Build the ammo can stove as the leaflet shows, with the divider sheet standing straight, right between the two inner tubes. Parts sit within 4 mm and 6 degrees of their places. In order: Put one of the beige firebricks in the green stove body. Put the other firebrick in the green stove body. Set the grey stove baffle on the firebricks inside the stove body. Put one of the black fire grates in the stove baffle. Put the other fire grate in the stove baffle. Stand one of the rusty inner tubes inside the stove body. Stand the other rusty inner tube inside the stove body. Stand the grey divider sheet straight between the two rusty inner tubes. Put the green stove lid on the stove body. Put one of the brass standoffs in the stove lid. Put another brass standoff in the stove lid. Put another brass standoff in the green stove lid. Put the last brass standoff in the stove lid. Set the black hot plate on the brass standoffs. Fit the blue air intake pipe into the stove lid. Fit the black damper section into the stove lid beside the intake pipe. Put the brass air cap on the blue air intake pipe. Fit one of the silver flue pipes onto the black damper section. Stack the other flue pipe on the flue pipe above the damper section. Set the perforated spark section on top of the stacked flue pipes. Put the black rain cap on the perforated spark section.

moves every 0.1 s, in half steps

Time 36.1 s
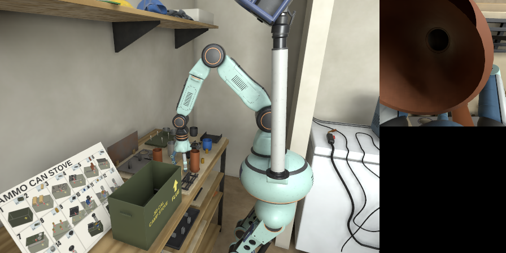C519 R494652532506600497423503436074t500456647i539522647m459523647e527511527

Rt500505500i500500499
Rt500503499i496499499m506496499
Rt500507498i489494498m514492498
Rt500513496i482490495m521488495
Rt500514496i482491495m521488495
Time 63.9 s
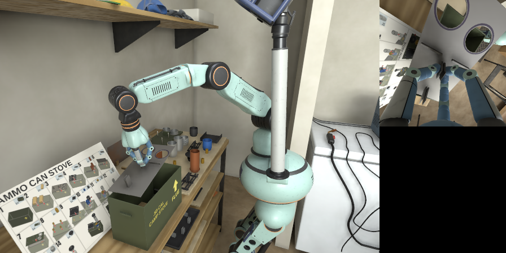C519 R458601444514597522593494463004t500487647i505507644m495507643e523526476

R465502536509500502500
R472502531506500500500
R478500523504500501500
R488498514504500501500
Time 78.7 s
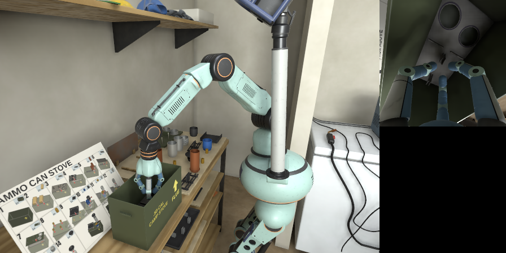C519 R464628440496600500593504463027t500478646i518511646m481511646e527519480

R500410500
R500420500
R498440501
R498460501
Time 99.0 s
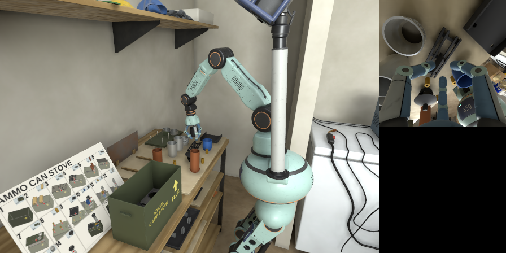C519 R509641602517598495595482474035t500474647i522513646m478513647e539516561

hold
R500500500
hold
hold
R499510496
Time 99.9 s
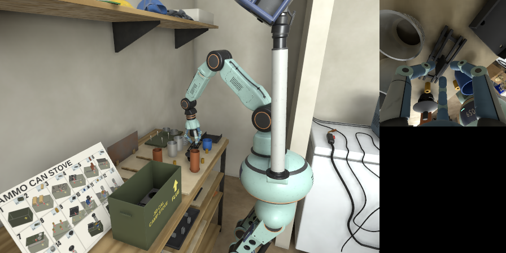C519 R509648600517598495595483472035t500474647i522513646m478513647e537519562

R500518500
R500510500
hold
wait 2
Rt500505500i496497500m505497500
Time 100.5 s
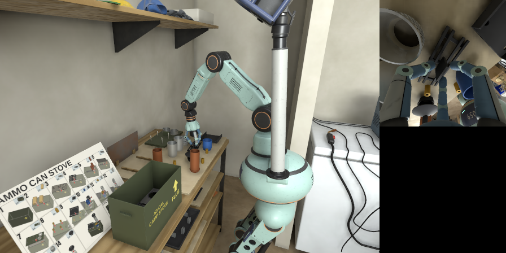C519 R509649600516599495595483472035t500474647i522513646m478513647e536520563

hold
Rt500505500
Rt500505500i496498500m505497500
Rt500505500i496498500m505497500
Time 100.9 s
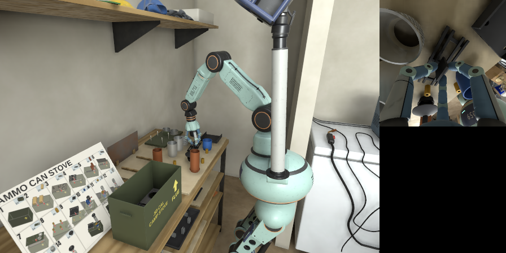C519 R509649600516599495595483472024t500480647i518510646m483510647e537520563

Rt500505500i496498500m505497500
Rt500505500i496498500m505497500
Rt500505500i496498500m505497500
Rt500505500i496497500m505497500
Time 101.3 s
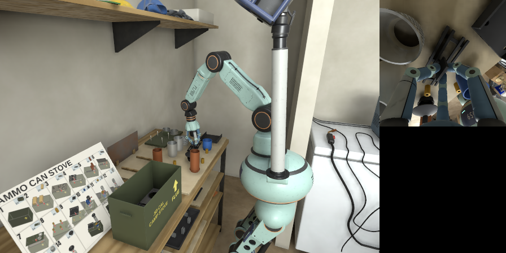C519 R509649600516599495595483472012t500486647i513508647m489507647e537520563

Rt500500499i496497500m506497499
Ri495497500m506496499
Ri495497500m502498499
Ri495497499
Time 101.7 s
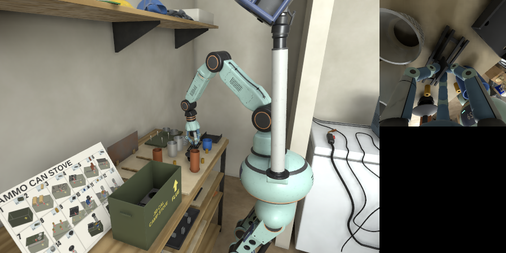C519 R509649600516599495595483472007t500485647i509506647m493505648e537520563

Rt500500501i495496499
Rt500511495i487492491m515490490
Rt500521488i476485480m528483478
Rt500529480i468481468m535480467
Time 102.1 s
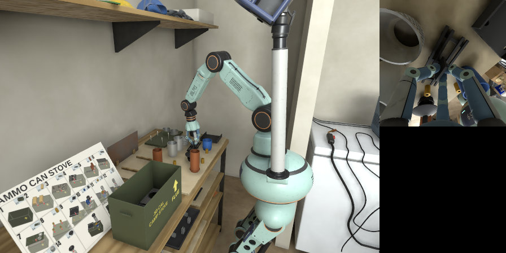C519 R509650600516599495595483472002t500486646i506503646m495503646e537520563

Rt500527482
Rt500527482
hold
hold
R500478500
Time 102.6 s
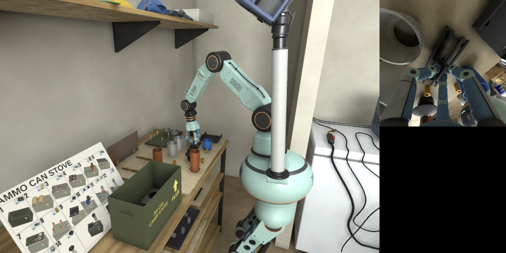C519 R509650600516599495595483472000t500487645i505503646m495503646e536520563

R499454498500498500500
R498430486500486500500
R495416470499472498500
R491422455499458498500
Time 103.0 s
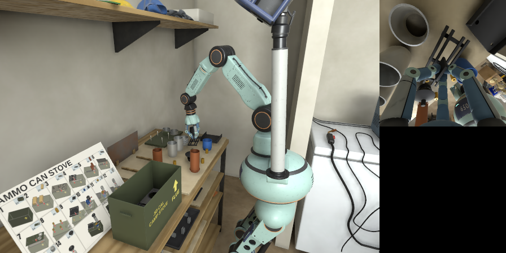C519 R508636598517599497597483483000t500487645i505503646m496503646e541512556

R486438446500446500500
R485456442500442500500
R486464439499440498500
R487472441499442498500
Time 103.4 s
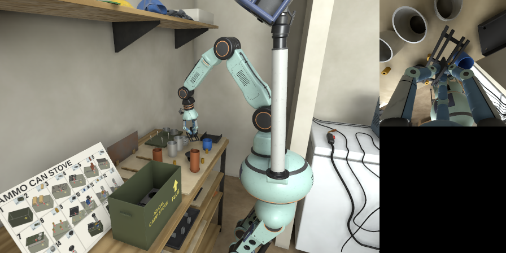C519 R505625585517598505595483525000t500487645i505503646m496503646e545503545

R487476441499442498500
R486480439500442500500
R487482441500444500500
R487484441500442500500
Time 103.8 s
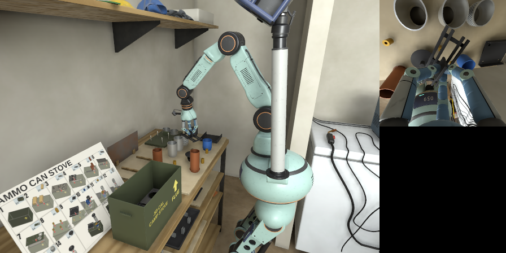C519 R502621572513598512575482563000t500487645i505503646m496503646e548498535

R487486441500442500500
R488486441499442498500
R488486441499442498500
R487488441498442501500
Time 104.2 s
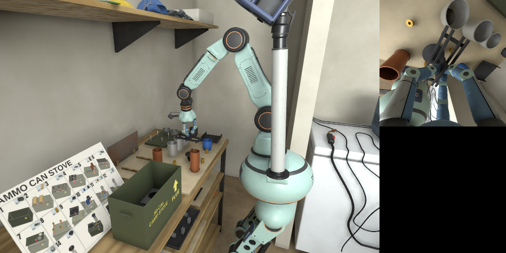C519 R499618560508598517540481590000t500487645i505503646m496503646e552494528

R487488441498442501500
R489488443500442500500
R487488441500442500500
R487488441499442498500
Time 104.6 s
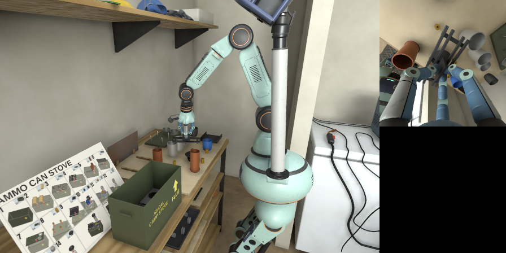C519 R496616547499598519498481598000t500487645i505503646m496503646e556492523

R487488441499442498500
R487486441498442501500
R487486443498442501500
R489488443500442500500
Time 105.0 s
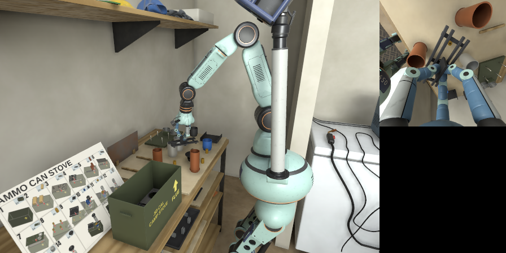C519 R493613534492598516455482588000t500487646i505503646m496503646e560490519

R487488443500442500500
R487488443500442500500
R487488443498442501500
R487488441498440501500
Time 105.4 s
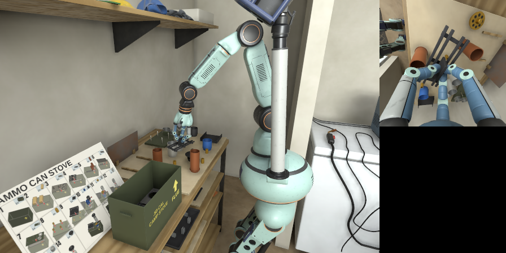C519 R490611522485598511422482560000t500487646i505503646m496503646e562489517

R487488441500440500500
R487488441500440500500
R487486443499442498500
R487486443499442498500
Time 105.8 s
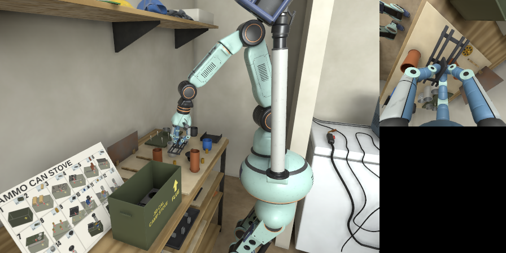C519 R486608509482598504404482520000t500487646i505503646m496503646e563489515

R487488443500440500500
R488488445500442500500
R487488443498442501500
R487488443498442501500
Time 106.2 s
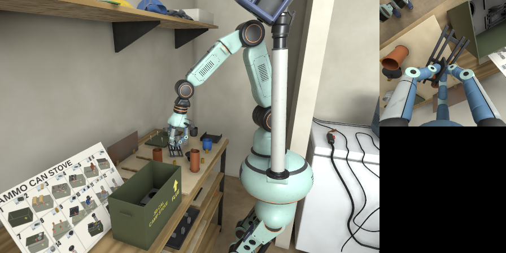C519 R484606496482598496405482476000t500487646i505503646m496503646e561489513

R485488444500440500500
R485488444500440500500
R485488442500440500500
R487488441500440500500
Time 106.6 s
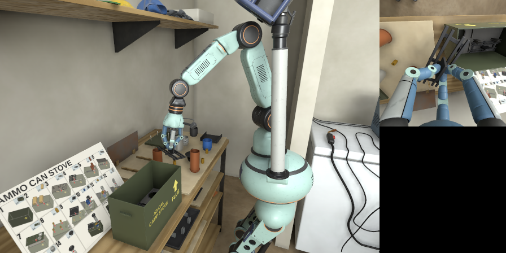C519 R480603483486598488425482437000t500487646i505503646m496503646e557491510

R485486444500442500500
R485486444500442500500
R485488444498442501500
R485488444498442501500
